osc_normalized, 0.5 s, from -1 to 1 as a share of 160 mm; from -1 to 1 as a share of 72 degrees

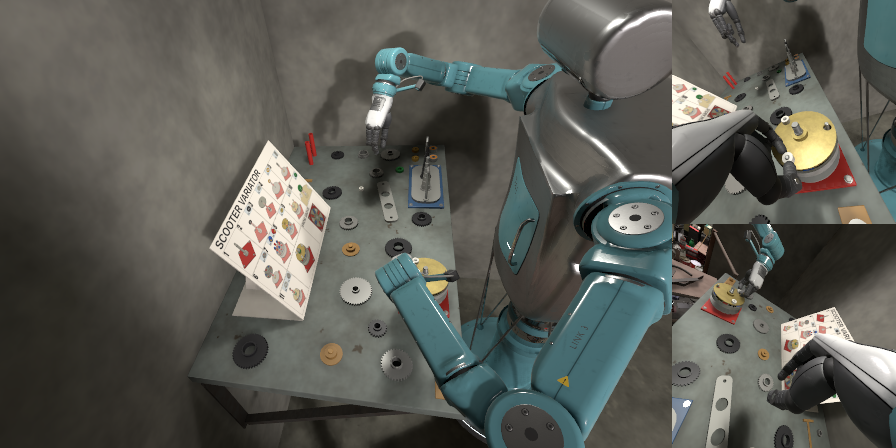R 459 -241 223, 0 0 -100, 42 91 0, 10, tips 15 29 125, 15 65 126, 6 43 74. L 353 135 82, -27 -7 -96, -35 94 3, 8, tips 19 -29 108, 18 -60 109, 6 -45 63. Base. Camera 373 621 757, 20 -70 -69, -98 -17 -12

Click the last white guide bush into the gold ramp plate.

[0.000, 0.000, 0.000, 0.000, 0.000, 0.000, 0.79, 0.000, 0.000, 0.000, 0.000, 0.000, 0.000, 0.000, 0.000, 0.000, -0.001, -0.002, 0.097, 0.000, 0.000, 0.000, 0.69, -0.011, 0.007, -0.009, -0.008, -0.038, -0.007, 0.000, 0.011, 0.068, 0.000, 0.000, 0.000]
